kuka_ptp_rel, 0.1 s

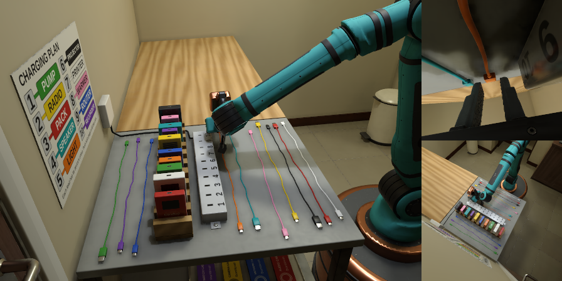R joints 5 7 117 -62 65 115, 668 -231 824, 5 -81 -59, 100 6 0, 25. Base. Camera 774 773 1399, -6 -85 -53, -99 10 -4

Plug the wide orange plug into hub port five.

PTP_REL {A1 0.02, A2 0.04, A3 0.05, A4 -0.05, A5 -0.06, A6 0.09}
